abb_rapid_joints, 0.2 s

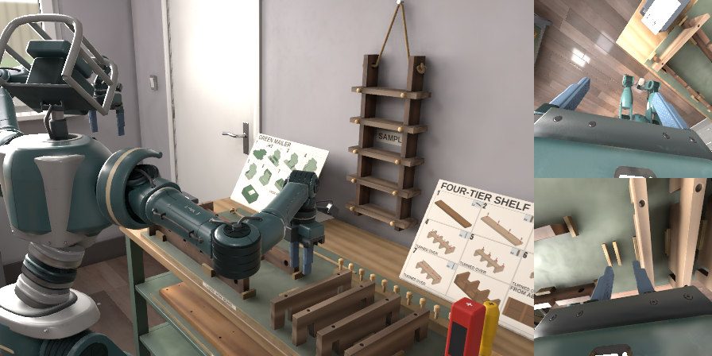R joints 113 112 -107 116 -95 98 29, 263 -517 116, 1 0 -100, -40 -92 -1, 34. L joints 148 46 -124 98 -52 98 -138, 408 254 356, 0 0 -100, 0 -100 0, 110. Torso joints 350. Base. Camera -692 -939 643, 84 46 -28, 48 -88 0
T_ROB_R: MoveAbsJ [113.4,111.7,-106.5,115.8,-95.2,98.0,28.7], vmax, fine, tool0;
T_ROB_R: g_MoveTo 34.4;
T_ROB_L: MoveAbsJ [148.4,46.2,-124.2,97.8,-51.7,97.5,-137.8], vmax, fine, tool0;
T_ROB_L: g_MoveTo 110.0;
Set_torso [350.1];
Set_base [0.0,0.0,0.0];

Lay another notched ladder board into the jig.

T_ROB_R: MoveAbsJ [112.9,114.4,-105.0,111.1,-96.7,98.5,21.0], vmax, fine, tool0;
Set_base [0.0,-0.1,0.0];
